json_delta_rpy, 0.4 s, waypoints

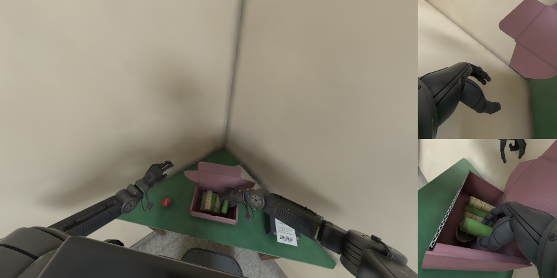R 378 -21 46, -7 18 -98, 32 94 15, 26, tips 12 18 104, 20 55 105, 5 58 105, -8 35 50, -18 34 45. L 430 272 181, 74 -23 -64, -53 39 -75, 50, tips 13 -8 104, 20 -70 105, 6 -71 105, -8 -34 55, -18 -33 50. Base. Camera 130 16 771, 67 13 -73, 19 -98 0

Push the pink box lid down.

{"right": {"position": {"x": -3.1, "y": -3.3, "z": 39.5}, "grip": 0.64, "thumb": {"thumb_x": 0.0, "thumb_y": -14.2, "thumb_z": 0.0}, "index": {"index_x": 0.0, "index_y": 18.9, "index_z": -0.4}, "middle": {"middle_x": 0.0, "middle_y": 14.9, "middle_z": 0.0}, "ring": {"ring_x": 0.0, "ring_y": -1.0, "ring_z": 2.0}, "little": {"little_x": 0.0, "little_y": -1.0, "little_z": 3.0}}, "left": {"position": {"x": -0.3, "y": -0.7, "z": 0.4}, "thumb": {"thumb_x": 0.1, "thumb_y": -0.1, "thumb_z": 0.0}, "index": {"index_x": 0.0, "index_y": 0.3, "index_z": 0.0}, "middle": {"middle_x": 0.0, "middle_y": -0.2, "middle_z": 0.0}, "ring": {"ring_x": 0.0, "ring_y": -0.1, "ring_z": 0.0}, "little": {"little_x": 0.2, "little_y": 0.0, "little_z": -0.3}}}
